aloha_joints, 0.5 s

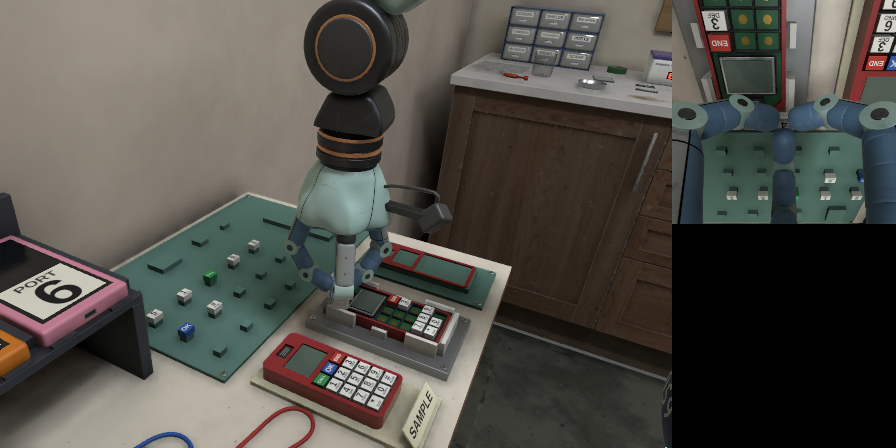R joints -4 27 120 -1 25 -52, 405 27 39, 1 0 -100, 55 84 1, 9, tips 0 -13 133, 11 6 133, -11 6 133. Torso joints 280. Base. Camera 252 431 345, 33 -82 -46, -92 -40 6
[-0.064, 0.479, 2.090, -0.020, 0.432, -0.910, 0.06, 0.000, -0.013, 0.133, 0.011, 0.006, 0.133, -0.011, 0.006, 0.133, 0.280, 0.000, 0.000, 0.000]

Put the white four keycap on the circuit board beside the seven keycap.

[-0.060, 0.392, 2.334, -0.029, 0.282, -0.905, 0.00, 0.000, -0.008, 0.130, 0.005, 0.003, 0.129, -0.005, 0.003, 0.129, 0.280, 0.000, 0.000, 0.000]
